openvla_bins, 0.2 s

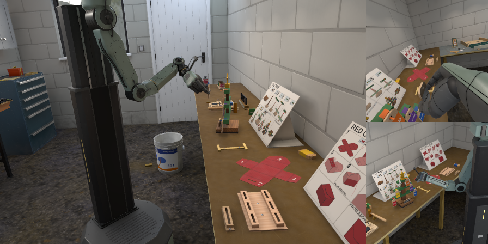R 141 -180 1538, 76 64 9, -16 33 -93, 21, tips 20 29 148, 20 84 150, 8 54 76, -13 51 68. Base. Camera 601, -6 -95 -32

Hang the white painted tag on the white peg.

140 124 165 129 130 131 13 128 128 128 128 128 128 128 128 128 128 128 128 128 128 128
